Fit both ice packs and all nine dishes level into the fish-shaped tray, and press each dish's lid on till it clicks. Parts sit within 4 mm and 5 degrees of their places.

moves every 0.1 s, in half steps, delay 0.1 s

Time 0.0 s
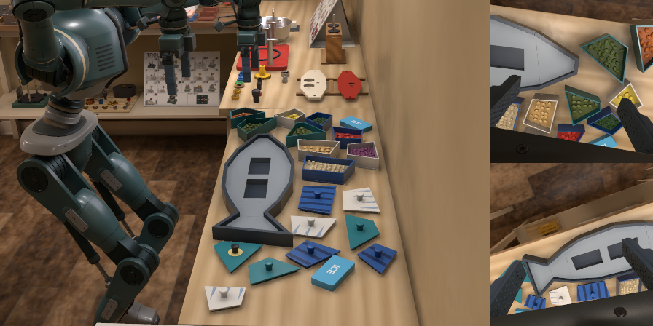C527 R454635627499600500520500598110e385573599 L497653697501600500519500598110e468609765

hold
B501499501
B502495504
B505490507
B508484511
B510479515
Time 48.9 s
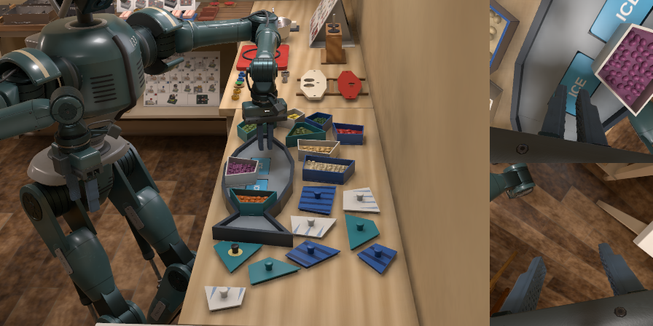C527 R409669548500600500570500429061e336626533 L508691657499600500405499468012e504629732

L548512615501426499500
L548510615503426500500
L549510613500428500500
L549510613500428500500
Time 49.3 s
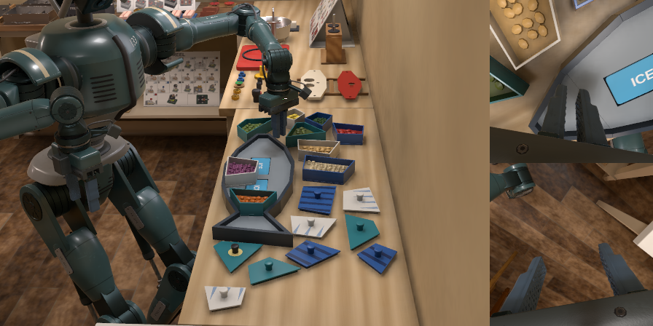C527 R409669548500600500570500429061e336626533 L518693682500600499436499423012e490628751

L548510615503426500500
L549510613503428500500
L547510607501432499500
L541508596500438500500
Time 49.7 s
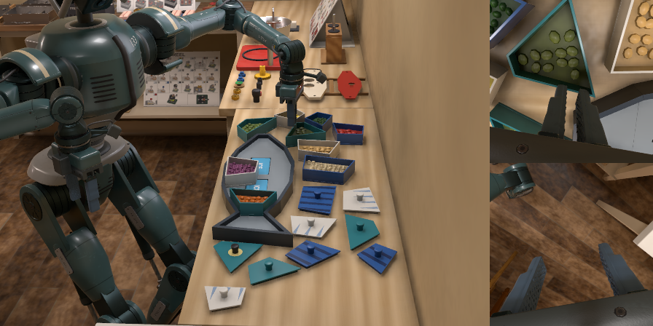C527 R409669548500600500570500429061e336626533 L528695706500600499484499401012e479626761

L531506573500454500500
L521504549501470499500
L511502523501484499500
L504502507
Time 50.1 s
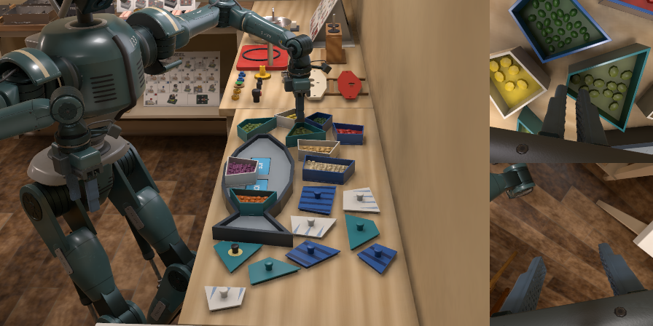C527 R409669548500600500570500429061e336626533 L533696718500600499510499401012e476625763

hold
hold
L499518501
L499536501
L500542500
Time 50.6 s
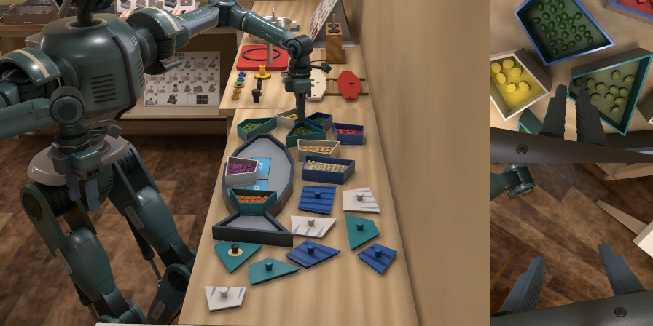C527 R409669548500600500570500429061e336626533 L533699718500600500510500401012e476625763

L500536500
L500520500
L500506500
hold
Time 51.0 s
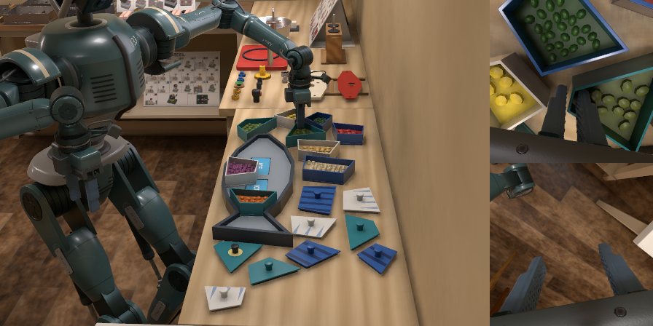C527 R409669548500600500570500429061e336626533 L533705718500600499510499401012e477626762

L500500500501500499488
hold
hold
hold
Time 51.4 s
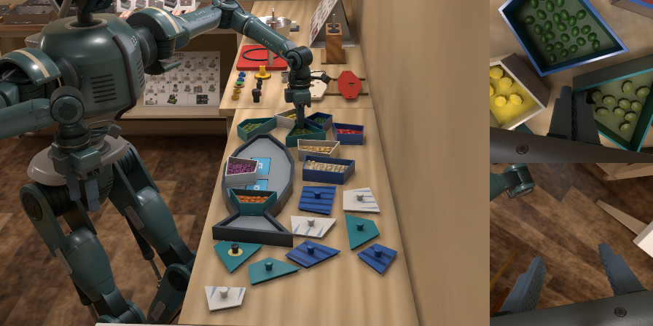C527 R409669548500600500570500429061e336626533 L533705718501600500510500401003e477626762

hold
hold
L500482500
L497460497
L488438490499502501500
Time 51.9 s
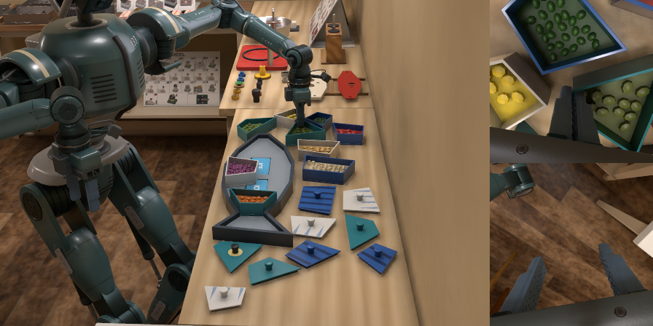C527 R409669548500600500570500429061e336626533 L533701718501600500510500401002e476625763

L472426479500506500500
L449438463500510500500
L427462446500514500500
L415488437500516500500
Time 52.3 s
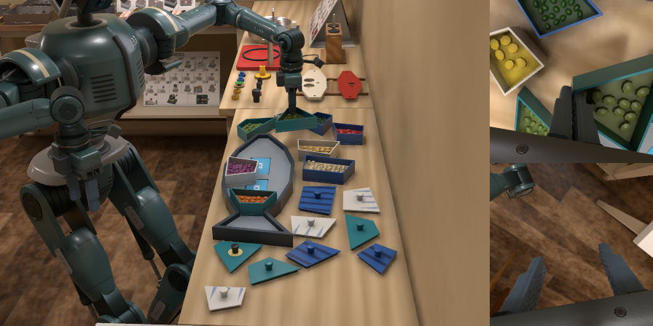C527 R409669548500600500570500429061e336626533 L522689710501600501503501400002e472624765

L415504437500516500500
L428514447499514501500
L443518460499510501500
L461520473499506501500
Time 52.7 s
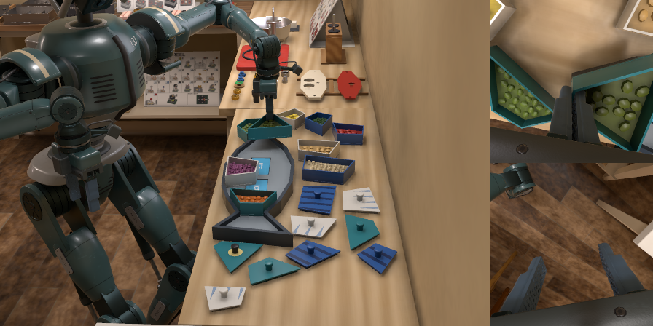C527 R409669548500600500570500429061e336626533 L507691699501600501493501400002e473623765

L478520482499504501500
L489512491
L497504497
hold
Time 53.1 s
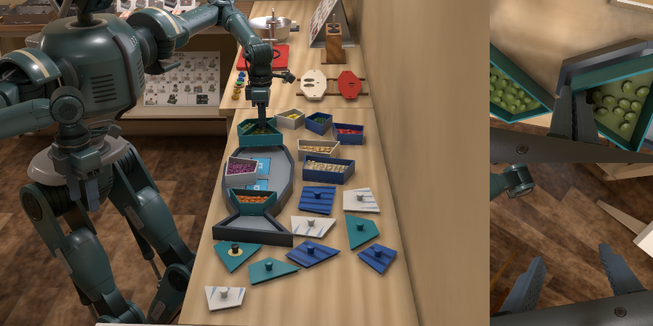C527 R409669548500600500570500429061e336626533 L504694697501600501491501400002e475624764

hold
L500500500
L501504501497500500500
L501508501
L501510501
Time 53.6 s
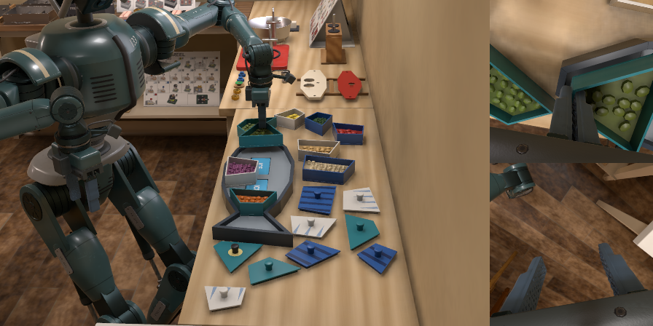C527 R409669548500600500570500429061e336626533 L504695697501600499491500400002e474624764

L500510500
L500510500
L500510503
L500508506499500499500
